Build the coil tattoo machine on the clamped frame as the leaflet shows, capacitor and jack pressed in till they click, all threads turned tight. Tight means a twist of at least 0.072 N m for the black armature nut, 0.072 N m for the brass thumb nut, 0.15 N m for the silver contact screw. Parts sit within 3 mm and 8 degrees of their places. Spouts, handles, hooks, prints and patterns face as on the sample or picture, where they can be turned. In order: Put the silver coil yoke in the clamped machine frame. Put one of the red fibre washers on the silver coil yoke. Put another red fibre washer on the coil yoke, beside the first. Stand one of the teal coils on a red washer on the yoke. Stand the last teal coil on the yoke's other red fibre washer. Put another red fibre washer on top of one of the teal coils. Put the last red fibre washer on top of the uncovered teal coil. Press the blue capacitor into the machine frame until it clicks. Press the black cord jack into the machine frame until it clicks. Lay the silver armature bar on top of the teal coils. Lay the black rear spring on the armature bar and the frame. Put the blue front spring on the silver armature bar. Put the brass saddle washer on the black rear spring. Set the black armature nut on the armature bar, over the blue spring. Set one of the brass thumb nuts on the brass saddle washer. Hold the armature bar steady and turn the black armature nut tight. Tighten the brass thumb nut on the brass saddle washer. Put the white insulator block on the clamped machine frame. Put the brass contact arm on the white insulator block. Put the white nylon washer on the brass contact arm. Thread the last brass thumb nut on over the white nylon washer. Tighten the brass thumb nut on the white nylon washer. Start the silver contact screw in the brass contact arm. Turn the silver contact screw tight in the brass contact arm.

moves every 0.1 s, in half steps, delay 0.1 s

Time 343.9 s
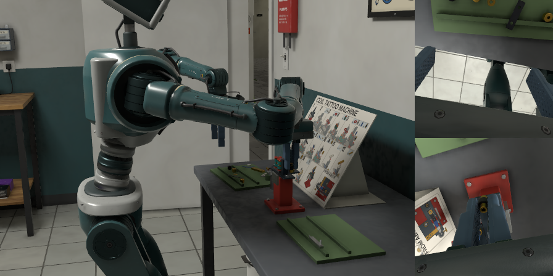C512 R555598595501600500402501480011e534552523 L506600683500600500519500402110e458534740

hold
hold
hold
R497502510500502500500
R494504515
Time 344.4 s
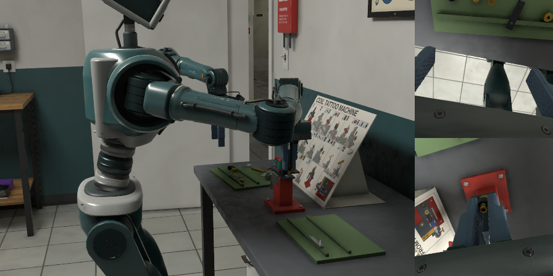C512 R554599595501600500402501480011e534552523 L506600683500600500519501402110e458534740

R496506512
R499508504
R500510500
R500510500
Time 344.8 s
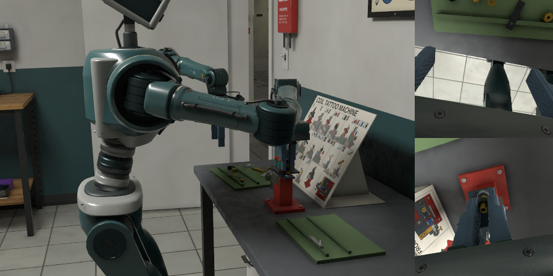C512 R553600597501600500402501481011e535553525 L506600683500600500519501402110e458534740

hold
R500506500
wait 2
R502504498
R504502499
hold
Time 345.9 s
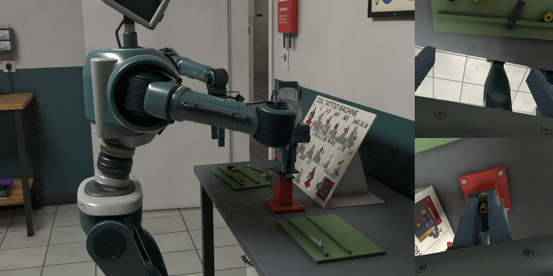C512 R554601597501600500402501481011e534553525 L506600683500600500519501402110e458534740

R500504500
R500508500
R500510500
R500510500
R500514500
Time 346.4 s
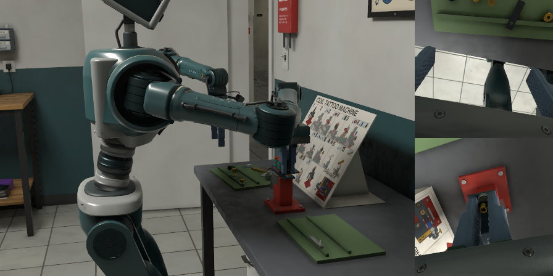C512 R553602597501600500402501481011e534554525 L506600683500600500519501402110e458534740

R500518500500500500500
hold
hold
hold
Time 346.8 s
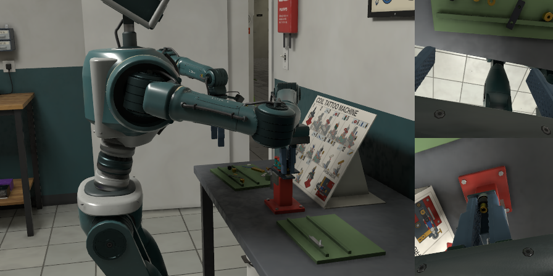C512 R553602597502600500402502481011e534554525 L506600683500600500519501402110e458534740

R500510500
R500506500
R500502500
R500498500
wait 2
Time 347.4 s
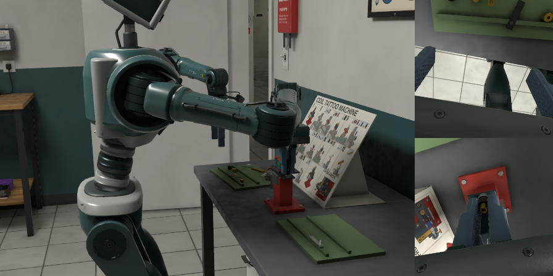C512 R553602597501600500402501481011e534554525 L506600683500600500519501402110e458534740

R500498500500500500510
R500498500500500500506
hold
hold
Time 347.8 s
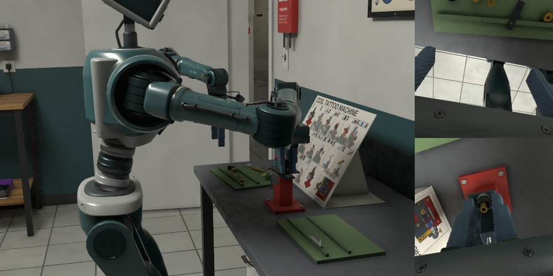C512 R553602597501600500402501481017e534554525 L506600683500600500519501402110e458534740

R500486500
R500464500
R503462476
R509486437
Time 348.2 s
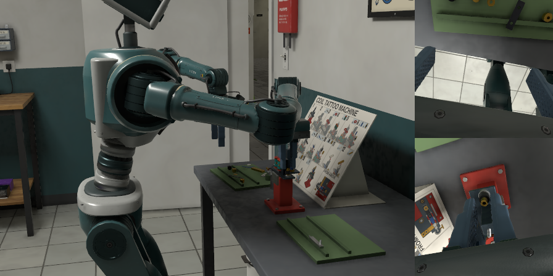C512 R553597597501600500402501480017e535552525 L506600683500600500519501402110e458534740

R513512403500498500500
R515528391
R515536389500498500500
R517538389500498500500
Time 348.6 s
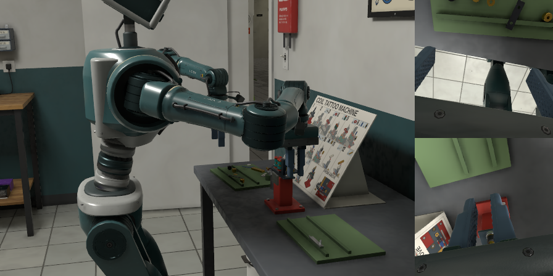C512 R556600577501600500402501480017e528551510 L506600683500600500519500402110e458534740

R515538389498498500500
R515538389498498500500
R515538391500496500500
R516538393
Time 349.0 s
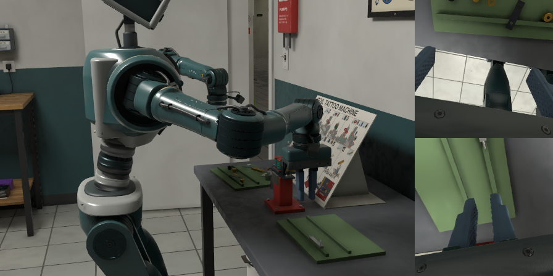C512 R559608553502600500402502478017e515551495 L506600683500600500519500402110e458534740

R515534401
R512530413498498500500
R508528439
R505530464
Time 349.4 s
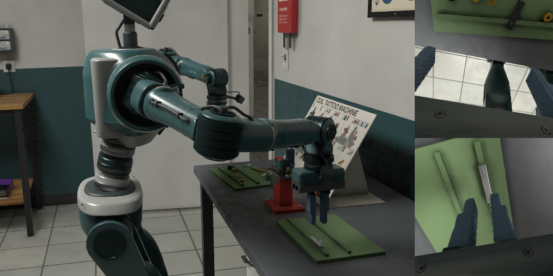C512 R562615533502600500403502476017e504550487 L506600683500600500519500402110e458534740

R502524486
hold
hold
hold
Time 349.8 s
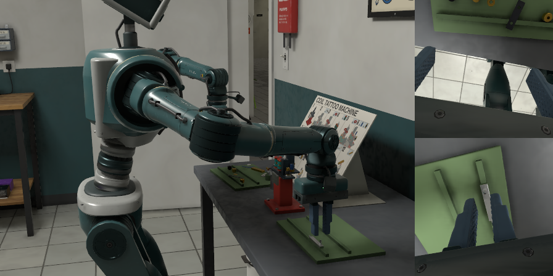C512 R563618530502600500403502476017e503550486 L506600683500600500519501402110e458534740

hold
R501510494502502502496
R500520488
R499524490
R499520496
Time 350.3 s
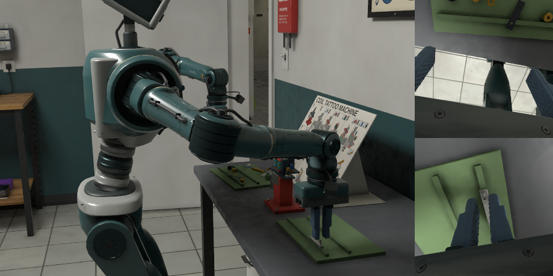C512 R563622529501600501403501477013e502551486 L506600683500600500519501402110e458534740

R500512500
hold
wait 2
R500500500500502500487
hold
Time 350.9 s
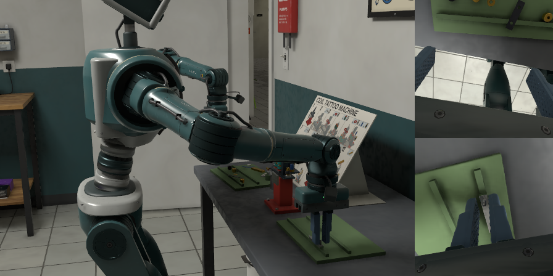C512 R563623529501600501403501477013e502552486 L506600683500600500519501402110e458534740

hold
hold
hold
hold
R499476508e500488498
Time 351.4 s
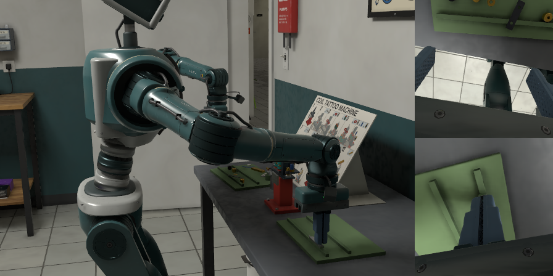C512 R563623529501600501402501478002e502552486 L506600683500600500519501402110e458534740

R495452520e506482501
R491438553
R485438585
R482436605
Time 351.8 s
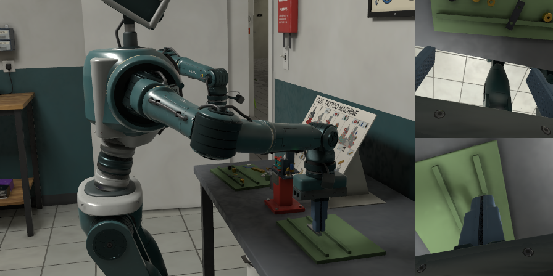C512 R562615534501600501402501478002e504549487 L506600683500600500519501402110e458534740

R482436607500502500500
R482436605
R482438607
R482438607
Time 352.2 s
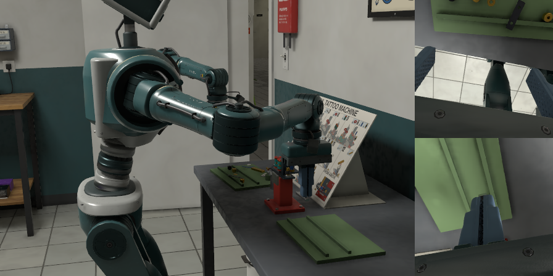C512 R558602556501600500402501479002e514549494 L506600683500600500519501402110e458534740

R481438608500502500500
R481444608e563480583
R481454614
R478470618
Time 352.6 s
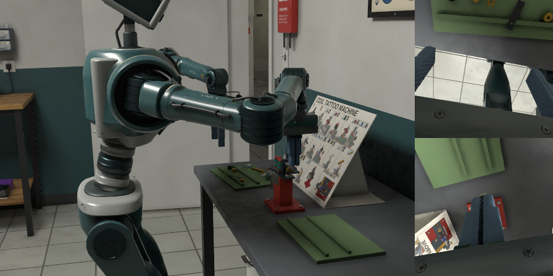C512 R553588582501600500402501480002e531546515 L506600683500600501519501402110e458534740

R478484618e545480599
R480502604e534474591
R485514585
R491526549502502500500
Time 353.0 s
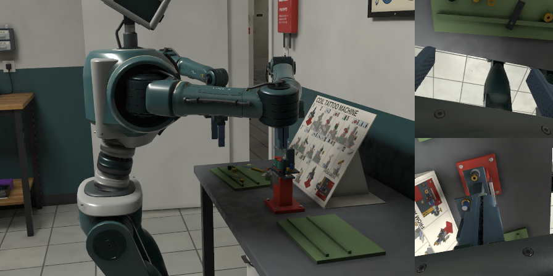C512 R549585603501600499402501480002e538543530 L506600683500600500519501402110e458534740

R498532518
R500524500
hold
hold
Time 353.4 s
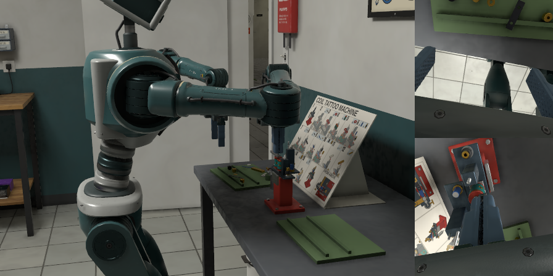C512 R548590609500600500402500481002e539545536 L506600683500600500519501402110e458534740

hold
R510500501500502500500
R518500504500504500500
R514502504
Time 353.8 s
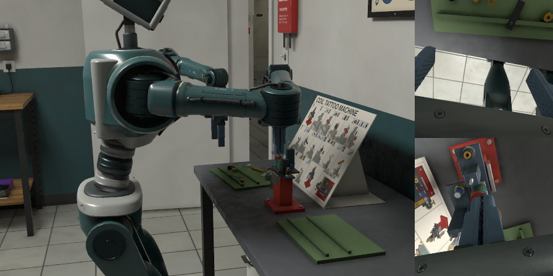C512 R550591610501600500402501482002e539545536 L506600683500600500519501402110e458534740

hold
R500504498
R500504500
R500506500
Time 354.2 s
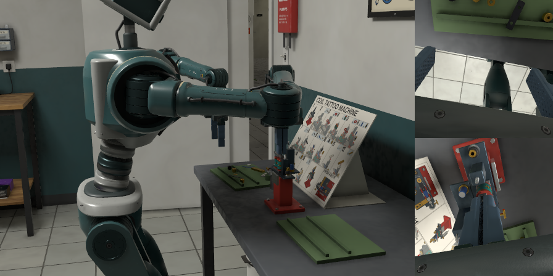C512 R551591610501600500402501482002e539545536 L506600683500600500519501402110e458534740

R500506500
hold
hold
R500502500500500500510 L507492495498502500460
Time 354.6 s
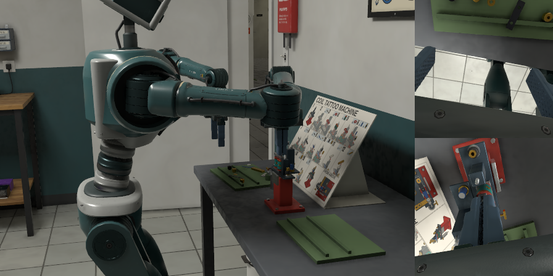C512 R551592610501600500402501482002e539545536 L506600683500600500519501402110e458534740

R500498500500500500507 L515490490500506500460
R500478500 L535522479500514500460
R503454494 L551562466500520500460
R514448470 L553576465500520500460
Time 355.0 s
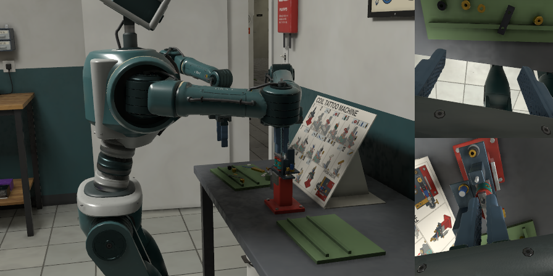C512 R551589610501600500402501482008e539545536 L511602680500600500512500401082e463534739

R524456439 L546568470500518498460e568518471
R532474413498500500500 L529554480500512498460e543512482
R535492402498498502500 L513540490500506498462
R538504400 L504520499500502500500
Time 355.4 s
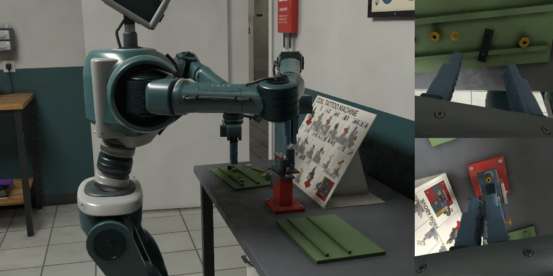C512 R556581596501600500402501482008e537540527 L519616675500600501501501400046e477537733

R538508398 L502506500
R538512398498498500500
R536514398
R530516409 L500500500
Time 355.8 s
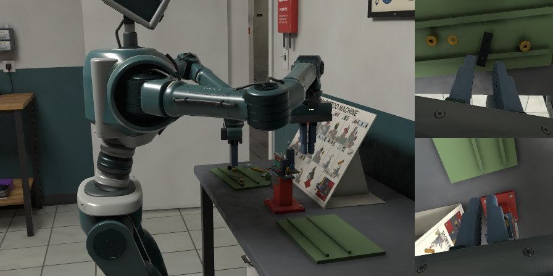C512 R564583574500600500402500480008e529541512 L519617675500600501500501400022e479538733

R527514421
R520510440
R513506461500498500500
R507504481
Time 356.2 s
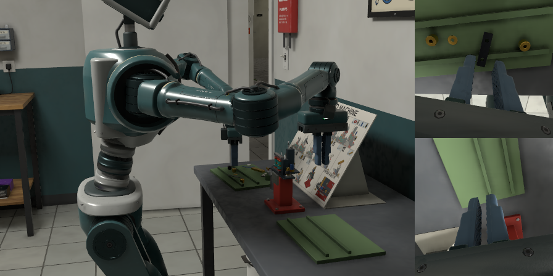C512 R569586558500600500402500480008e522542502 L519617675500600501500501400022e479538733

hold
hold
hold
L512514500
L524530499500498500500
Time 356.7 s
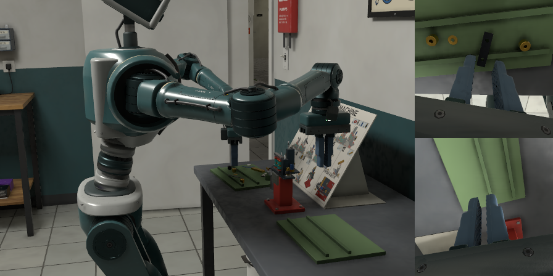C512 R569586557500600500402500480008e522543501 L519617675500600501500501400022e479538733

L520546499
L508550499
L502542500
L502530500
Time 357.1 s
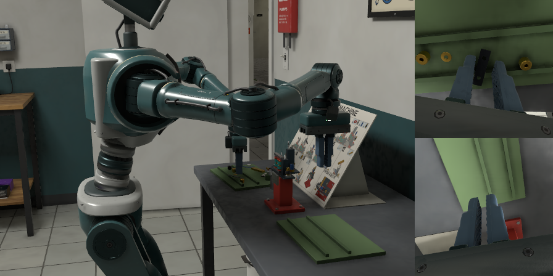C512 R569586558500600499402500480008e522543501 L523627674500600501501501400022e483543730

L500516500
L500506500
hold
hold
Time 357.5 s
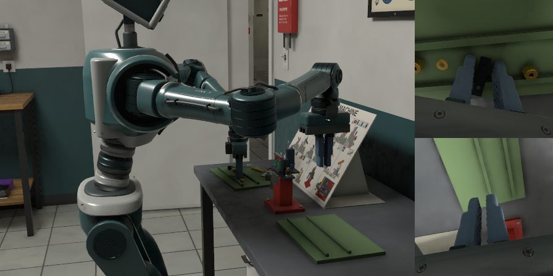C512 R569586558501600500402500480008e522542501 L523629674500600501501501400022e483544730

L500502500498500500488
hold
hold
hold
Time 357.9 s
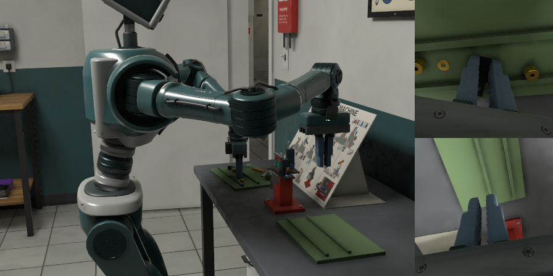C512 R569586558500600499402500480008e522543501 L523629675500600501501501400013e482544730

hold
L500502498500500500497
L501502496500500500497
L501502496498500500497
L500502498498500500505
hold
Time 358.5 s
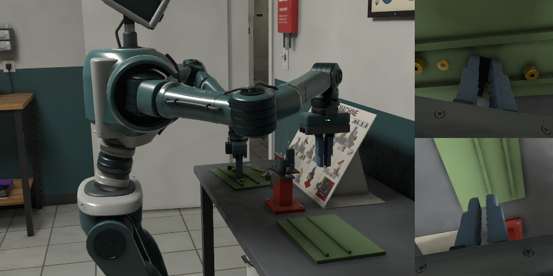C512 R569586558500600499402500480008e522543501 L523629675500600501501501400013e483544730

L501490496500498500500
L501466492500496500500
L511444475502480498500
L525432447506456497500e546470470
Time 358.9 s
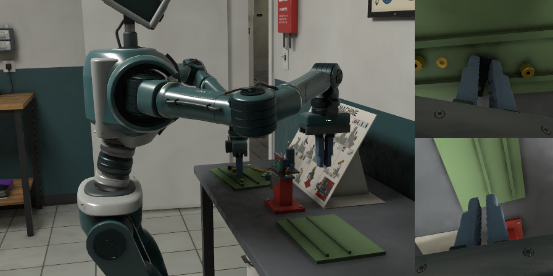C512 R569586558500600499402500480008e522543501 L523625674501600501504501400013e483542730

L534426426509440495500e570466447
L537424418509434495500e573464439
L537426420509432495500
L537426420509432495500
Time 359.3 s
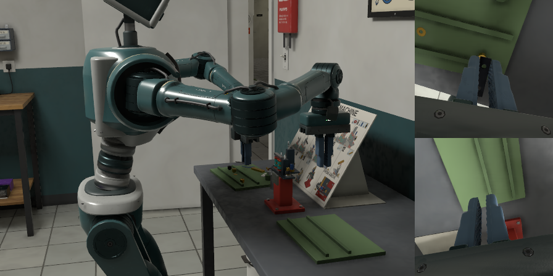C512 R569586558500600499402500480008e522542501 L530611660503600506540505409013e495536721

L535426420509432495500
L535426418509432493500
L538430416509432493500
L538438412509430493500
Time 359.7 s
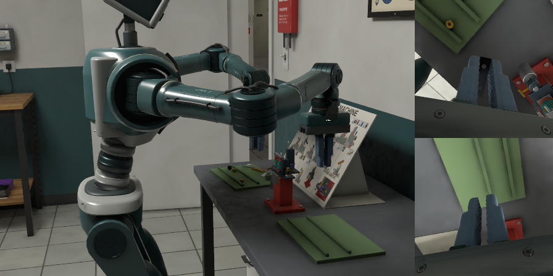C512 R569586558500600499402500480008e522542501 L537595643502599514579507439013e508529704

L538454412508428497500
L536472414510426499500
L533488422510432501500
L530498429508442501500
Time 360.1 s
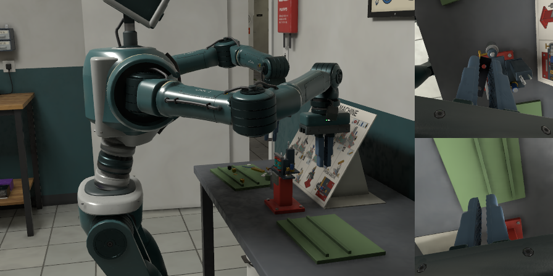C512 R569586558500600499402500480008e522542501 L546585622493598521600508494013e517524675

L521508446506458501500
L512518469504476499500
L506518489502488498500
L502510498
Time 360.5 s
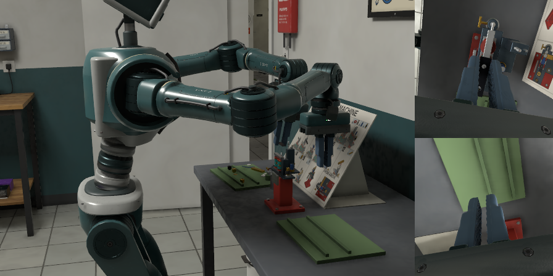C512 R569586558500600499402500480008e522542501 L550587613487597522597508521013e518527664

hold
hold
L503508494498502500500
L504514486498504500500
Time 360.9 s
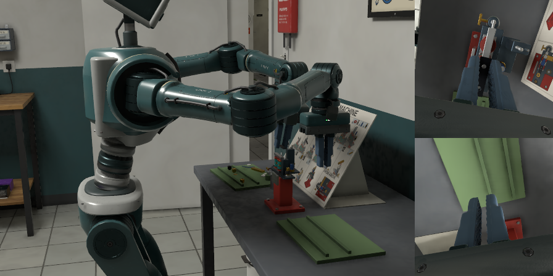C512 R569586558500600499402500480008e522542501 L550588612487597522597508522013e518527664

L504516488
L503514496
L500512500
L500512500
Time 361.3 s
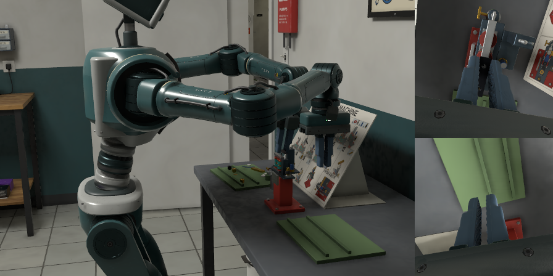C512 R569586558500600499402500480008e522542501 L551591611488597522598508520013e519529663

L500516500
L500518500
L500516500
L500508500
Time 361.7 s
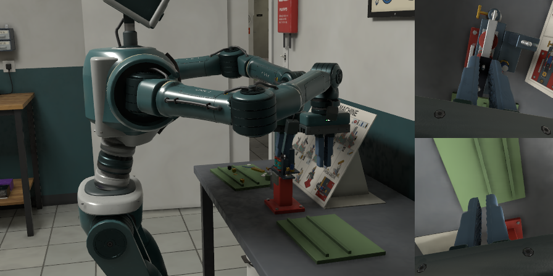C512 R569586558500600499402500480008e522542501 L551594611487597522598508520013e519530663

hold
hold
L500500500500500500510
L500500500500500500505
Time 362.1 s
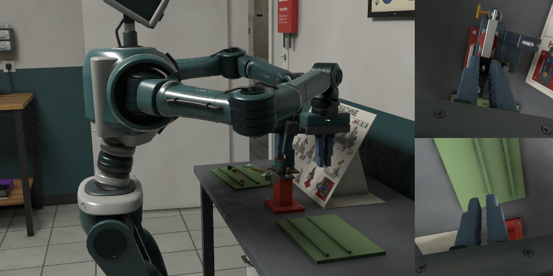C512 R569586558500600499402500480008e522542501 L550595611488597522598508520013e519531663

L500496500
L500476500
L499458508500498500500
L490456541498484498500
